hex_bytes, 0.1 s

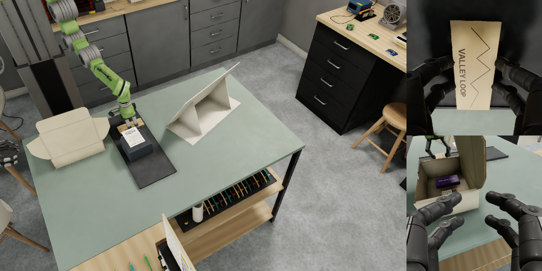R -811 1080 846, 92 34 19, 21 0 -98, 30, tips 19 -23 147, 18 23 147, -18 23 147, -18 -23 146. L -374 1192 1131, 0 100 0, -51 0 86, 49, tips 19 33 146, 18 -32 146, -18 -33 146, -18 33 146. Base. Camera 2075, 1 75 67, 100 -1 0

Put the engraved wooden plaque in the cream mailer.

800800800800800800C2B8008008008008008008008008008008008008048027A0800800800BA8800800800800800800800800800800800800800800800
